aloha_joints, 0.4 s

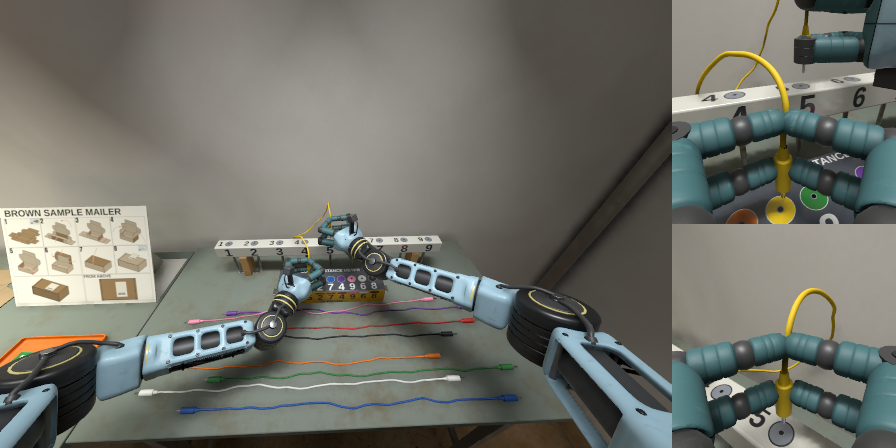R joints 68 26 -89 75 -59 -21 -138, 702 4 994, 82 57 1, 57 -82 2, 0, tips 19 -4 108, 19 7 108, -19 11 107, -19 -11 107. L joints 56 38 -94 98 -50 -48 -154, 608 53 923, 93 -37 1, -37 -93 -1, 0, tips 19 6 108, 19 -6 108, -19 -11 107, -19 10 107. Torso joints 678. Base. Camera 142 -3 1394, 81 -3 -59, -3 -100 0
[0.984, 0.662, -1.634, 1.706, -0.879, -0.836, -2.684, 0.00, 0.019, 0.006, 0.108, 0.019, -0.006, 0.108, -0.019, -0.011, 0.107, -0.019, 0.010, 0.107, 1.185, 0.455, -1.546, 1.300, -1.032, -0.362, -2.404, 0.00, 0.019, -0.004, 0.108, 0.019, 0.007, 0.108, -0.019, 0.011, 0.107, -0.019, -0.011, 0.107, 0.678, 0.000, 0.000, 0.000]

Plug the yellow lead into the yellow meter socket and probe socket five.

[0.952, 0.642, -1.639, 1.647, -0.959, -0.837, -2.612, 0.00, 0.019, -0.002, 0.102, 0.019, 0.006, 0.098, -0.019, -0.002, 0.100, -0.019, 0.001, 0.100, 1.140, 0.430, -1.525, 1.257, -1.141, -0.364, -2.324, 0.00, 0.019, 0.003, 0.102, 0.019, -0.006, 0.097, -0.019, -0.001, 0.099, -0.019, 0.001, 0.099, 0.678, 0.000, 0.000, 0.000]
